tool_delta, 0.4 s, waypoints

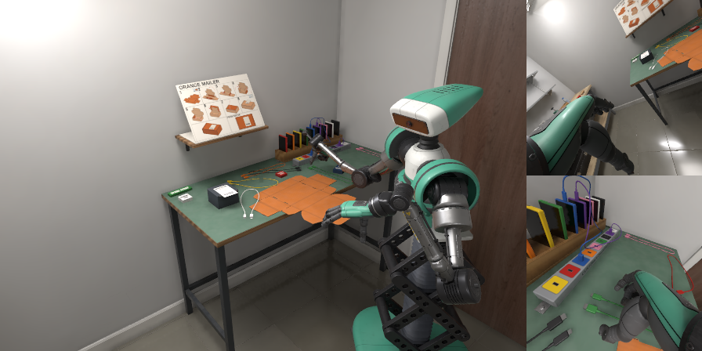R 275 849 2020, -26 91 31, 77 1 63, 47, tips 15 5 123, 15 90 124, 6 43 74, -10 40 66, -21 39 59. L 223 634 962, -23 96 15, 81 27 -52, 96, tips 15 12 123, 21 -106 124, 4 -106 125, -13 -107 122, -28 -104 102. Base. Camera 1763, -2 42 91, 100 4 0

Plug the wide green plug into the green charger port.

R493500536500500500499t500500500i500500500m500500500r500500499l499500500 L500500500 B500500500
